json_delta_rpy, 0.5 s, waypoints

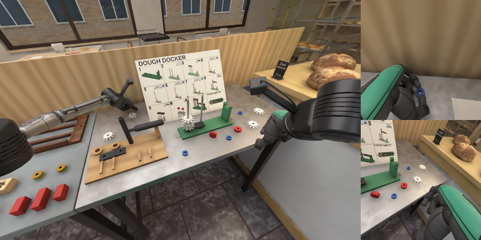R 498 -152 127, 12 23 -97, 87 -50 -1, 18, tips 17 24 107, 17 70 108, 7 44 74, -10 40 66, -22 39 60. L 779 399 5, 42 -31 -85, -59 -81 0, 7, tips 18 -31 106, 18 -63 107, 6 -44 68, -10 -40 60, -21 -39 55. Base. Head 10 24. Camera 213 16 418, 75 16 -64, 17 -98 -5

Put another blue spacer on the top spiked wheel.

{"right": {"position": {"x": -0.2, "y": -0.1, "z": 0.3}, "rotation": {"roll": -0.1, "pitch": 0.0, "yaw": 0.0}, "grip": 0.18, "thumb": {"thumb_x": 0.0, "thumb_y": 0.1, "thumb_z": 0.0}, "index": {"index_x": 0.0, "index_y": -0.5, "index_z": -0.1}, "middle": {"middle_x": 0.0, "middle_y": 0.0, "middle_z": 0.1}, "ring": {"ring_x": 0.0, "ring_y": 0.1, "ring_z": 0.0}, "little": {"little_x": 0.4, "little_y": 0.4, "little_z": -0.3}}, "left": {"position": {"x": -55.3, "y": -40.6, "z": 48.8}, "grip": 0.00, "thumb": {"thumb_x": -0.3, "thumb_y": -6.1, "thumb_z": -1.8}, "index": {"index_x": 0.9, "index_y": 5.7, "index_z": -1.6}, "middle": {"middle_x": 0.0, "middle_y": -0.5, "middle_z": -4.0}, "ring": {"ring_x": 0.0, "ring_y": -0.5, "ring_z": -2.6}, "little": {"little_x": 0.0, "little_y": -1.0, "little_z": -2.0}}, "base": {"forward": 0.0, "left": 0.1, "turn_left": 0.0}, "head": {"pan": -0.1, "tilt": 0.0}}
